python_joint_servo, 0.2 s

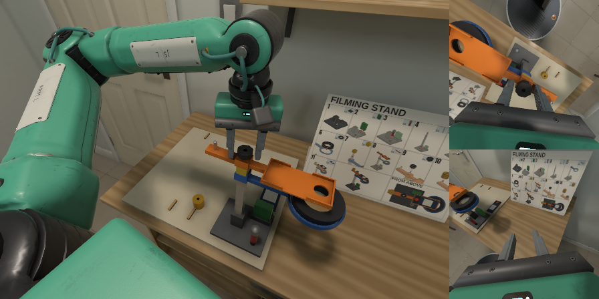R joints 58 98 -51 140 -81 39 -1, 441 -290 274, 55 56 -62, 71 -71 0, 36. L joints 106 51 -81 128 -68 100 -72, 408 193 302, -1 0 -100, -47 88 0, 44. Torso joints 603. Base. Head 34 42. Camera 122 46 601, 61 42 -67, 56 -83 0
right.servo_j([1.011, 1.707, -0.897, 2.450, -1.414, 0.687, -0.022])
right.gripper.move(0.036)
left.servo_j([1.844, 0.890, -1.412, 2.242, -1.195, 1.747, -1.249])
left.gripper.move(0.044)
torso.move(0.603)
base.move(0.000, 0.000, 0.000)
head.move(0.599, 0.739)

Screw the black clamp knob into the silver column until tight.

right.servo_j([1.014, 1.706, -0.892, 2.450, -1.409, 0.693, -0.021])
left.servo_j([1.899, 0.894, -1.470, 2.241, -1.179, 1.714, -0.800])
torso.move(0.601)
